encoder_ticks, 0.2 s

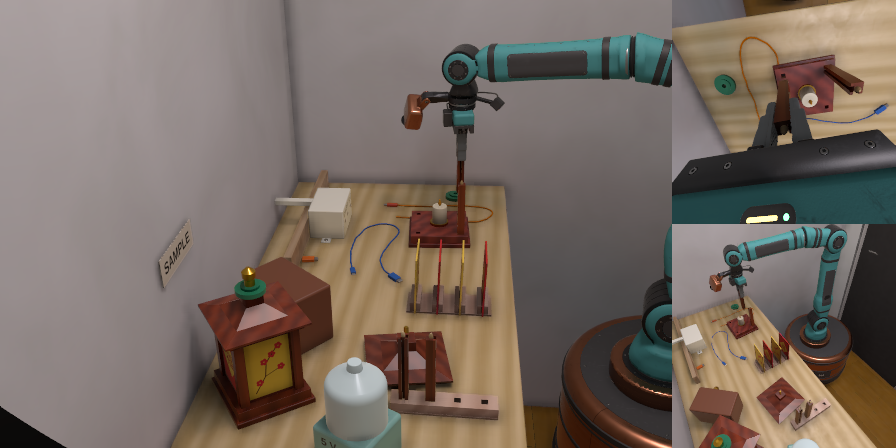R joints 28 -6 102 0 84 -20, 533 -256 997, -1 0 -100, 15 99 0, 16. Camera 984 1448 1723, -7 -88 -46, -99 10 -5
2372,1984,3205,2048,3007,1822,16

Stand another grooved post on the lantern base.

2377,1988,3242,2049,2966,1853,0
